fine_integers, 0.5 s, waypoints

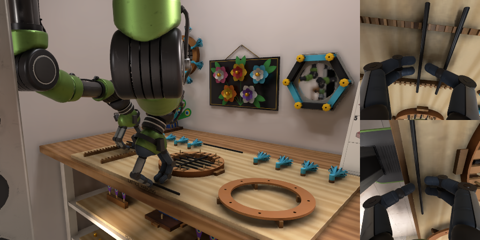R 281 19 754, 7 0 -100, 100 0 7, 17, tips 0 -18 129, 12 16 130, -12 16 131. L 437 349 762, -3 0 -100, 100 0 -3, 17, tips 0 17 130, 12 -16 131, -12 -17 131. Base. Camera -182 -543 1048, 70 70 -17, 70 -71 -2
28124,1886,75444,21867,21862,698,1691,0,-1778,12905,1152,1623,13049,-1151,1623,13060,43664,34881,76229,-22031,-22033,328,1656,0,1732,12959,1151,-1614,13077,-1151,-1655,13068,0,0,0

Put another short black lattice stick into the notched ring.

28192,1909,75140,21896,21880,660,1084,0,-1357,12956,1151,1123,13049,-1151,1123,13060,43628,34864,75939,-22029,-22035,324,1002,0,1232,12959,1151,-1114,13077,-1152,-1155,13068,17,15,1
